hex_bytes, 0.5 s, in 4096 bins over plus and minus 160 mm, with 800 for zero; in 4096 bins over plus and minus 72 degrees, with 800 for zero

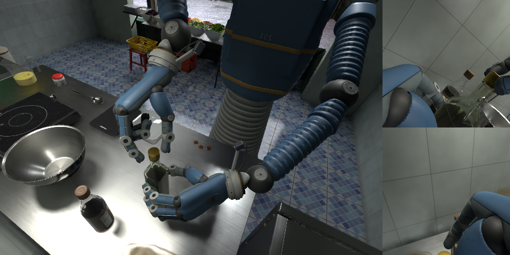R -78 412 323, 24 84 -48, -90 1 -44, 26, tips 26 39 198, 28 112 200, 11 70 120, -19 65 106. L -67 564 317, -79 34 50, 54 0 84, 55, tips 27 -36 197, 36 -117 200, 7 -118 199, -22 -116 194. Camera 708, 5 71 71, 100 -7 0

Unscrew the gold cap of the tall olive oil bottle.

8187C680A5CD806B68D5080080080080080080080080080080080080080480A7EA801800800BC6800800800800800800800800800800800800
